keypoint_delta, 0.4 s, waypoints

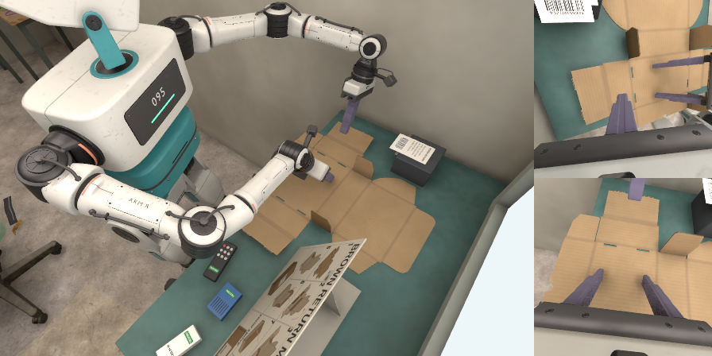R 110 807 602, 34 84 41, 78 0 -63, 84. L 202 737 717, -22 94 -27, -60 -35 -72, 0. Base. Camera 826, -6 81 59, 100 7 0

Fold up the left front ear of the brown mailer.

R494525506489505497497506492 L431538545536519548543509557
